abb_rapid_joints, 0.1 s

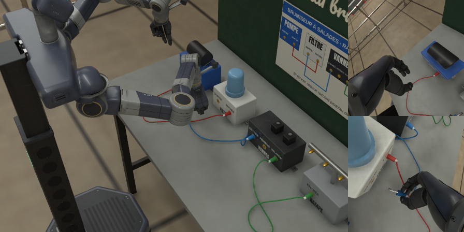R joints 23 77 -91 72 68 -94 146, 546 -122 70, 8 41 -91, -7 -91 -42, 9, tips 15 33 124, 24 58 125, 6 57 125, -11 43 56, -22 42 51. L joints 19 108 -88 77 88 -109 140, 530 104 284, 8 -27 -96, -13 -96 26, 25, tips 15 -27 124, 23 -66 125, 6 -66 125, -10 -40 66, -21 -39 59. Torso joints 616. Base. Camera -176 -1376 1393, 31 65 -69, 88 -47 -5
T_ROB_R: MoveAbsJ [23.1,76.8,-91.2,72.2,68.5,-93.6,146.0], vmax, fine, tool0;
T_ROB_R: g_MoveTo 9.3;
T_ROB_R: Set_thumb [15.3,33.2,124.3];
T_ROB_R: Set_index [24.5,57.6,125.4];
T_ROB_R: Set_middle [5.6,57.5,124.6];
T_ROB_R: Set_ring [-10.5,43.3,55.6];
T_ROB_R: Set_little [-22.1,41.8,50.7];
T_ROB_L: MoveAbsJ [18.7,108.0,-88.4,77.0,88.3,-108.7,140.4], vmax, fine, tool0;
T_ROB_L: g_MoveTo 24.6;
T_ROB_L: Set_thumb [15.2,-26.7,124.2];
T_ROB_L: Set_index [23.4,-66.2,125.4];
T_ROB_L: Set_middle [6.3,-66.3,125.3];
T_ROB_L: Set_ring [-9.8,-40.3,66.2];
T_ROB_L: Set_little [-21.0,-39.3,59.5];
Set_torso [616.3];
Set_base [0.0,0.0,0.0];

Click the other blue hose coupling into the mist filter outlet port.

T_ROB_R: MoveAbsJ [17.8,77.0,-90.3,60.1,70.4,-93.0,142.2], vmax, fine, tool0;
T_ROB_R: g_MoveTo 0.0;
T_ROB_R: Set_thumb [17.3,46.2,120.3];
T_ROB_R: Set_index [22.3,49.5,123.0];
T_ROB_R: Set_middle [5.5,53.7,122.7];
T_ROB_R: Set_ring [-10.8,43.6,55.5];
T_ROB_R: Set_little [-21.7,41.8,50.6];
T_ROB_L: MoveAbsJ [18.7,108.1,-88.3,77.0,88.4,-108.8,140.4], vmax, fine, tool0;
T_ROB_L: g_MoveTo 24.5;
T_ROB_L: Set_thumb [15.0,-26.5,124.0];
T_ROB_L: Set_ring [-10.0,-39.8,66.1];
T_ROB_L: Set_little [-21.6,-39.3,59.0];
Set_torso [615.1];
Set_base [-0.1,0.0,0.0];
